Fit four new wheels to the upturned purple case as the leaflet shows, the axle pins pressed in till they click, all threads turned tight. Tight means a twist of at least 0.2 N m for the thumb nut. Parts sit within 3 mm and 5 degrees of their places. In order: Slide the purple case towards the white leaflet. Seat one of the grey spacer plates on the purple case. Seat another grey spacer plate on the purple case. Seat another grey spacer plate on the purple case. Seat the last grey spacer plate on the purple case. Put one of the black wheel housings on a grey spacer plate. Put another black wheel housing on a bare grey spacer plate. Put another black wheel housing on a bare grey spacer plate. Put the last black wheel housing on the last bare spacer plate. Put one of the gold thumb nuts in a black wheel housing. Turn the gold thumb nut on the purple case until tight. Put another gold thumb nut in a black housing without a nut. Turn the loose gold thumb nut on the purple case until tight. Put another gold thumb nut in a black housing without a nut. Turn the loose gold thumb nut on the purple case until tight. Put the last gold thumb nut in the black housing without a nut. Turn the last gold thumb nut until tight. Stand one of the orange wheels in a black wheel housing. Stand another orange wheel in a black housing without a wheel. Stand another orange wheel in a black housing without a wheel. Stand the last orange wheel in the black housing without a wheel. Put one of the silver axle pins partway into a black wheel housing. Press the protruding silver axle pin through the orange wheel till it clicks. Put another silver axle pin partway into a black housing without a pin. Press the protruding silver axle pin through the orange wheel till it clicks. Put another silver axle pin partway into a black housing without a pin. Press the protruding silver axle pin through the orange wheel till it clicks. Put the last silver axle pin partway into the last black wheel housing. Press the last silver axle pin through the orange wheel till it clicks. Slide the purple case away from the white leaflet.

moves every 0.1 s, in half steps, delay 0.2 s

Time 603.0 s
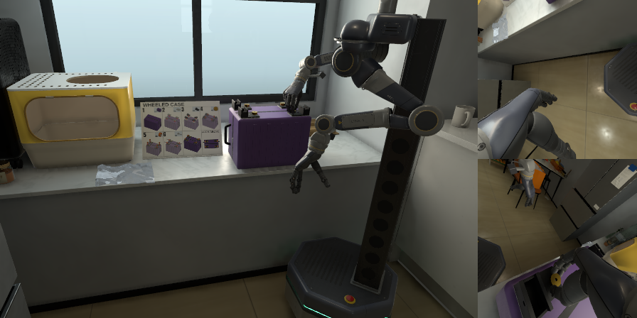C524 R572605639500600500434500425019t510529624i525562625m507565626r490542556l478541551e657541691 L572642512525586456579456458096t515512623i521394624m504394625r487393622l472396602e643568483

Rt501497500i500503500m500504500
R503496499t502494500i500506500m500506500r500500501l501500501
R503490499t503490500i500512500m500508500r500500503l501499504
R501482498t503492500i499509500r500499503l500499503
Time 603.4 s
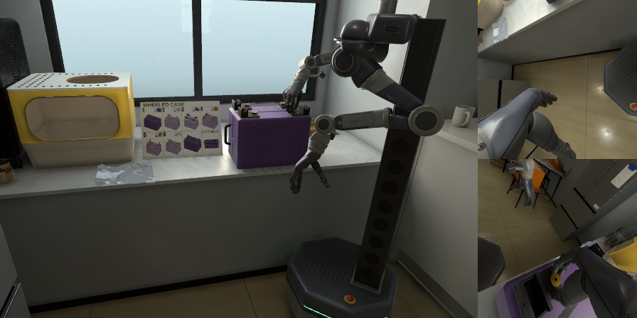C524 R572605639500600500433500426028t510526624i525566625m506570626r490541558l478540552e657541691 L572642512525586455579456458096t515512623i521394624m504394625r487393622l472396602e643568483

R501474498t503496500
R501466498r500501504l500500503e499478502
R502464497t502500500r500501504e499476502
R502470497r500500504l500501503
